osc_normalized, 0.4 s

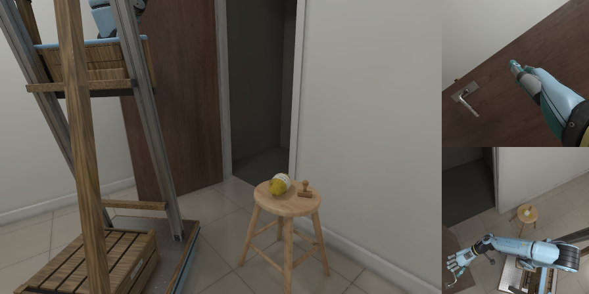R 637 95 1248, 56 24 -79, 43 73 53, 0, tips 65 96 80, 24 80 105, 5 84 111, -13 78 106, -32 68 91. Camera -654 -622 960, 94 18 -30, 17 -98 -5

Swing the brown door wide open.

done
